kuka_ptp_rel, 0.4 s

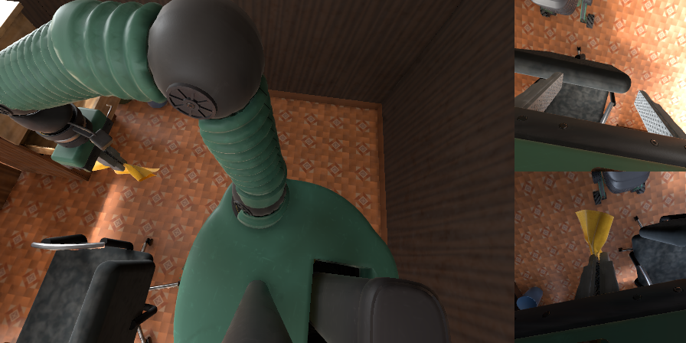R joints 28 2 25 114 -1 64 -3, 401 -218 1224, 0 0 -100, 0 100 0, 3. L joints 19 10 -3 107 1 63 -23, 412 340 1210, 0 0 -100, 0 100 0, 110. Torso joints 781. Base. Head -80 69. Camera 42 -57 1742, 6 -36 -93, -99 -17 0

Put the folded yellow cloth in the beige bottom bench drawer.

R: PTP_REL {A1 -0.02, A2 -0.01, A3 0.03, A4 0.00, A5 -0.01, A6 0.01, A7 0.06}
R: GRIP(0.8)
L: PTP_REL {A1 0.03, A2 0.02, A3 -0.02, A4 -0.01, A5 0.02, A6 0.00, A7 -0.06}
SET_base({forward 0.1, left -98.7, turn_left 0.01})
